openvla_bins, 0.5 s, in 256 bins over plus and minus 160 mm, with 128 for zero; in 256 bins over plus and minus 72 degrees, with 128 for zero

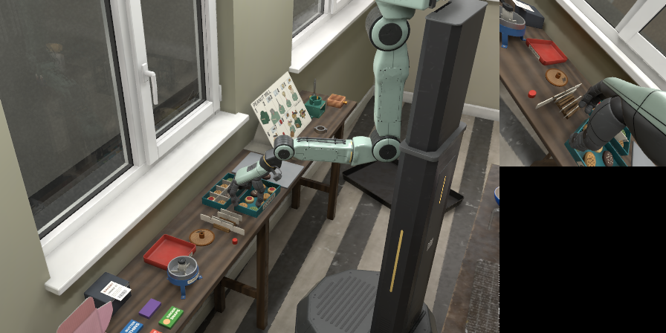R -10 127 2043, -1 83 56, -99 -8 10, 59, tips 20 16 149, 31 96 150, 8 92 150, -13 48 80. Camera 1321, -1 -83 -55

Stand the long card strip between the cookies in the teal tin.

119 141 114 127 95 107 49 128 140 128 128 114 128 128 117 128 128 128 128
